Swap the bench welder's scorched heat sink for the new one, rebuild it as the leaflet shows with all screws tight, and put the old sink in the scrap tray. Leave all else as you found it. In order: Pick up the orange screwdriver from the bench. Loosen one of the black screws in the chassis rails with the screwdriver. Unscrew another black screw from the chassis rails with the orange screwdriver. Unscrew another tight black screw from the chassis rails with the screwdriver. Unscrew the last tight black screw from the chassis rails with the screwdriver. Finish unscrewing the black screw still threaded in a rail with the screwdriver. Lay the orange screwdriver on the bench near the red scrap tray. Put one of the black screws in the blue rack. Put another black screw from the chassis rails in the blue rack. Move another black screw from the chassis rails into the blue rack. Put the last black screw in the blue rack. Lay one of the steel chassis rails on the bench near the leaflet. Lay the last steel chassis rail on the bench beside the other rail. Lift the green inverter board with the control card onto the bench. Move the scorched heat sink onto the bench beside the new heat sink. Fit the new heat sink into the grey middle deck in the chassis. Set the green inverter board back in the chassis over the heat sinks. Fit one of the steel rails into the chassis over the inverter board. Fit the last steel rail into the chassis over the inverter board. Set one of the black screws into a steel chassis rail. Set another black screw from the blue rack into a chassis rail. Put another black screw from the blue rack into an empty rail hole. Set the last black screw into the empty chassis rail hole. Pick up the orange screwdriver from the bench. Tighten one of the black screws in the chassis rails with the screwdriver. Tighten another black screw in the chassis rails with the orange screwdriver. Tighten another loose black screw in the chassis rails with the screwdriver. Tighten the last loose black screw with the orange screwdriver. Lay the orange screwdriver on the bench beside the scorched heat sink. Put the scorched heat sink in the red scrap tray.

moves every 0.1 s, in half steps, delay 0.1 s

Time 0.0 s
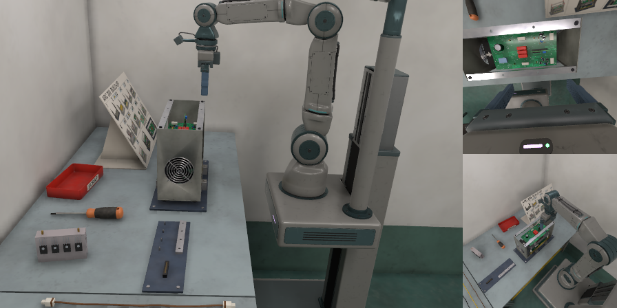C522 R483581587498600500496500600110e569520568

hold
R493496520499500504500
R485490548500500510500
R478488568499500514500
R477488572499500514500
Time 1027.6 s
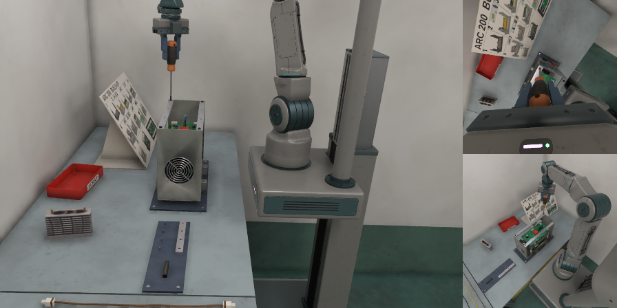C522 R452561609498600502592501540033e536497582

R501502498500600497500
R501502498498600499500
R503502500498600499500
R503502500500594500500
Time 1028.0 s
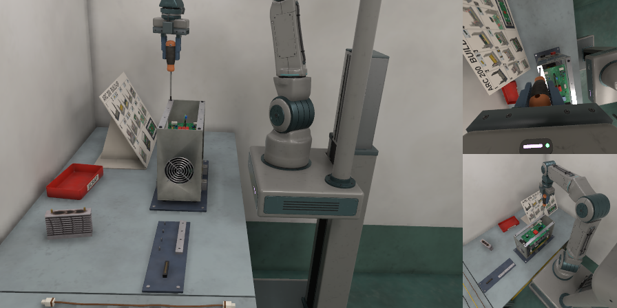C522 R453561610500600502594500467033e536497580

R501502498500560500500
hold
hold
R500502500498500499500
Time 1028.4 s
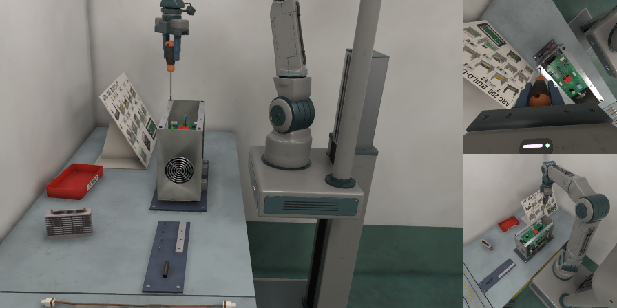C522 R453561609501600502582501443033e536497580

hold
hold
R500500500
R498496499
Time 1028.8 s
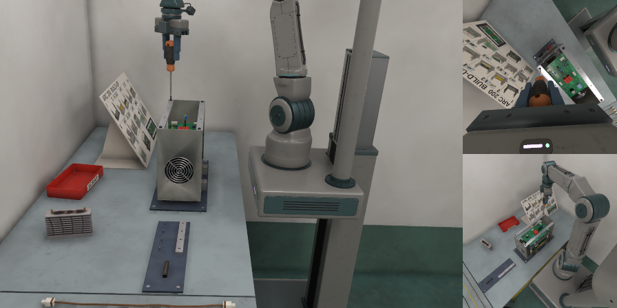C522 R453561610501600502582500443033e536497580

R500494500
R500492500
R502488497
R502488497500494500500
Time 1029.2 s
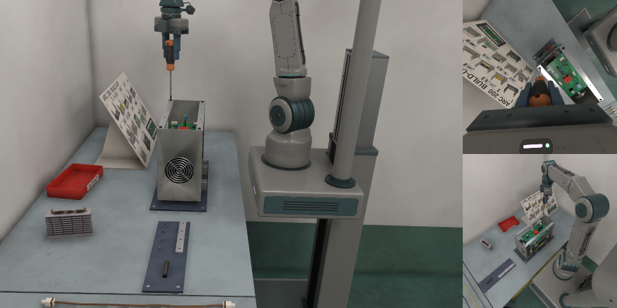C522 R453560609501600502582500443033e536497580

R500492497500458500500
R498496499500422500500e503500510
R500500500500406500500
R502500501500402500500
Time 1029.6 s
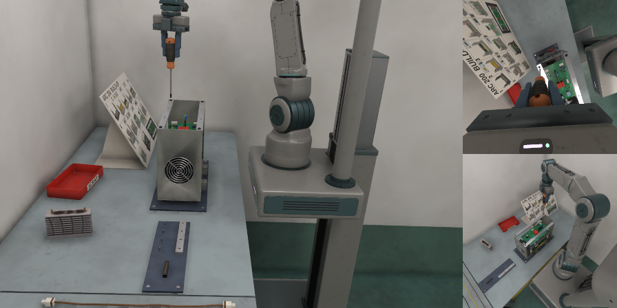C522 R453559609500600502600500498033e536497581

R501500498500402500500
R498500499500402500500
R500498500500402500500
R500498500500402500500
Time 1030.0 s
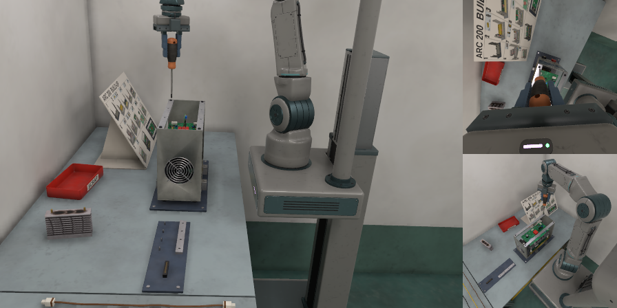C522 R453559609499600502581500559033e536497581

R501500498500402500500
R500500500500402500500e505502511
R500500500500402500500
R502500501500402500500
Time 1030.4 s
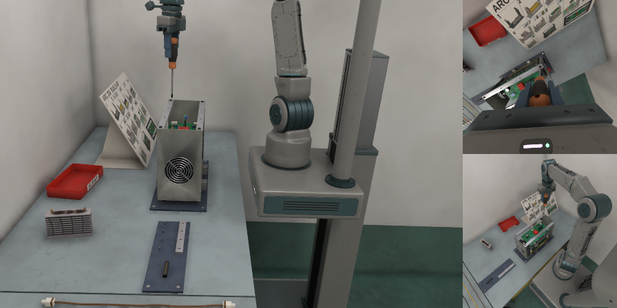C522 R453559609498600500520500598033e537497583

R501500498500400500500
R500500500500400500500
R500500503500402500500
R500498500500402500500e503502512
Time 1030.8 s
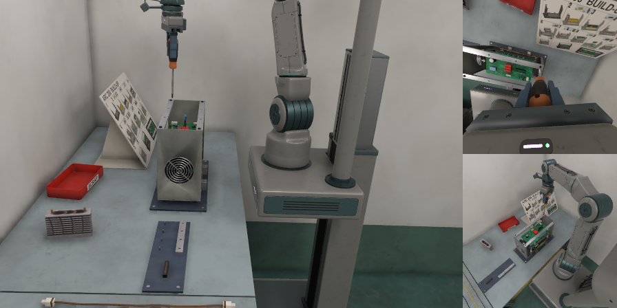C522 R453559609498600498448500586033e537498584

R500498500502402501500
R499500502502402501500
R500500500500402500500
R501500498500402500500e504502518
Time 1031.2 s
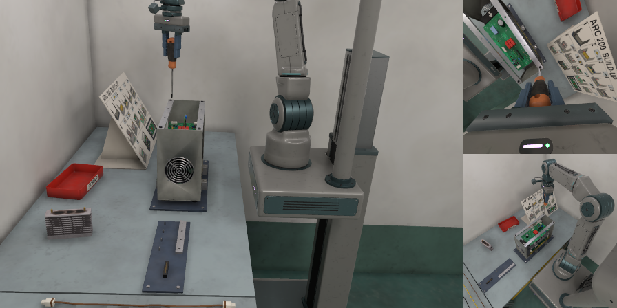C522 R453559610499600498404500528033e538498586

R501500498500402500500
R502500501500402500500
R500500500500402500500
R501500498500402500500
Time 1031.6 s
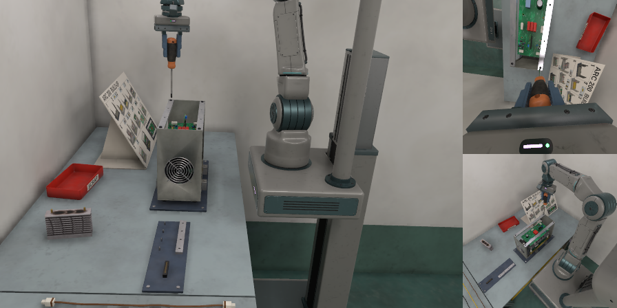C522 R453559609501600498410500456033e539499590

R501500498500402500500e506508532
R500500500500408500500
R499498502500442500500
R500498500
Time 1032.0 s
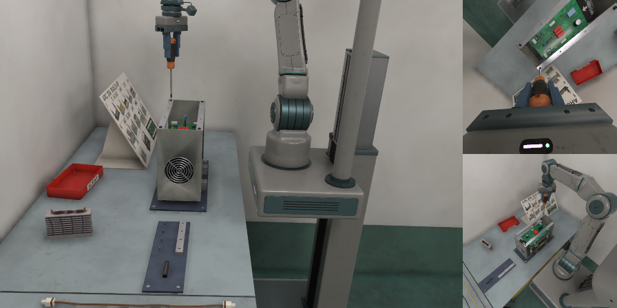C522 R453559609502600499453500412033e540500596

hold
R500500500500500500500
hold
hold
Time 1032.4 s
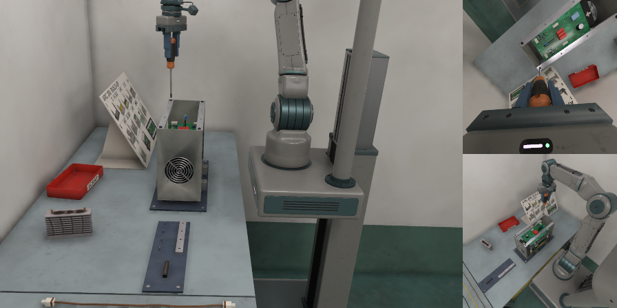C522 R453559609502600499454500411033e540500596

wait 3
R500504500
R500508500
R500508500
R500506500
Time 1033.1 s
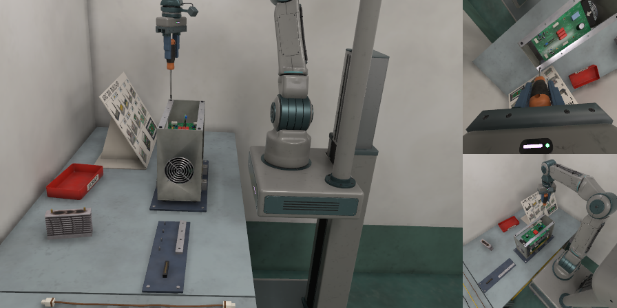C522 R453560609502600499454500411033e540500597

R500506500
R499506502500502500500
R499504502500516500500
R497504500500530500500
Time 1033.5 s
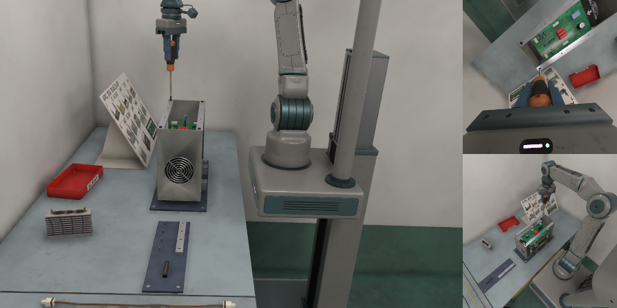C522 R453561609502600499449500414033e540500597

R497504500500536500500
R497504500500540500500
R497504500500558500500
R498504499502576501500
